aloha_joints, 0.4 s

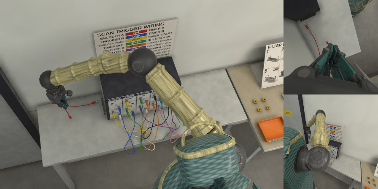R joints 118 -4 39 71 -36 -65 21, 831 121 256, -9 -5 -100, -41 91 0, 2. Torso joints 787. Base. Camera 11 340 1729, 36 -34 -87, -65 -76 3
[2.066, -0.072, 0.686, 1.238, -0.629, -1.131, 0.362, 0.02, 0.787, 0.000, 0.000, 0.000]

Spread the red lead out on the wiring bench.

[2.128, -0.069, 0.702, 1.214, -0.582, -1.234, 0.337, 0.00, 0.787, 0.000, 0.000, 0.000]
